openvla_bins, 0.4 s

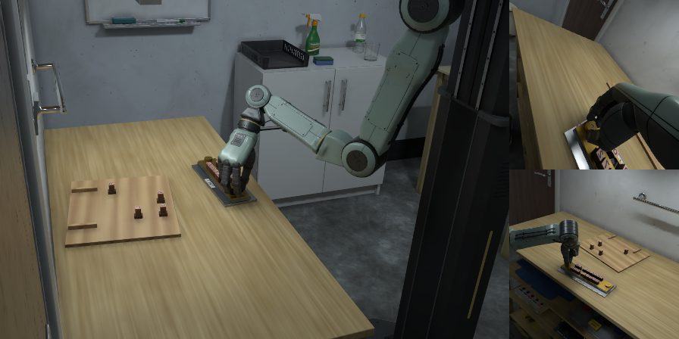R -44 54 1574, -4 90 43, -54 35 -77, 14, tips 17 39 148, 31 72 149, 7 71 149, -13 49 71. Base. Camera 774, 4 -90 -43

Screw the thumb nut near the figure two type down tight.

129 128 128 125 180 153 1 129 125 129 128 130 129 128 129 129 128 129 126 128 128 128
